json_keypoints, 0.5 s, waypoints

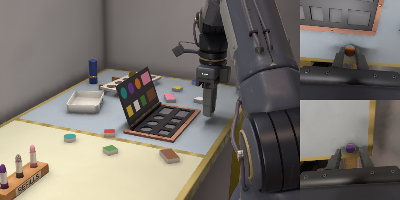R 371 -492 835, 0 0 -100, 14 -99 0, 43. L 360 -228 837, 0 0 -100, 14 -99 0, 27. Camera -68 796 1259, 48 -81 -34, -86 -51 2
{"right": {"points": [370.9, -491.2, 955.1, 366.5, -460.2, 835.0, 375.3, -523.0, 835.2]}, "left": {"points": [359.8, -228.3, 957.4, 362.9, -251.2, 837.3, 356.5, -205.0, 837.4]}}

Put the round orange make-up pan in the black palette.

{"right": {"points": [371.0, -491.2, 955.1, 366.6, -460.2, 835.0, 375.4, -523.0, 835.2]}, "left": {"points": [447.9, -185.7, 967.6, 450.8, -206.7, 847.6, 445.0, -164.3, 847.7]}}
